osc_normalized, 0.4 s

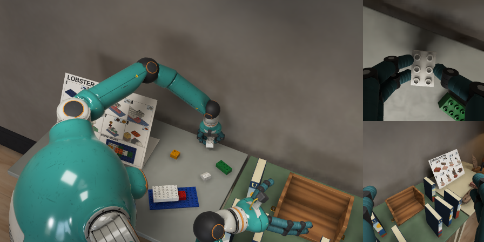R 428 -381 536, 98 7 -21, 6 -100 -4, 126, tips 0 -75 146, 12 74 147, -12 74 147. L 609 289 62, 19 18 -96, 83 -55 6, 25, tips 0 21 144, 12 -21 146, -12 -21 146. Base. Camera -138 -876 1439, 34 65 -68, 91 -41 6

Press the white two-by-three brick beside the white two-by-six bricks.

[0.000, 0.000, 0.000, 0.000, 0.000, 0.000, -1.00, 0.000, 0.000, 0.000, 0.000, 0.000, 0.000, 0.000, 0.000, 0.000, -0.176, -0.149, 0.321, -0.128, -0.424, -0.412, 0.84, 0.000, 0.000, 0.000, 0.000, 0.000, 0.000, 0.000, 0.000, 0.000, 0.000, 0.000, 0.000]
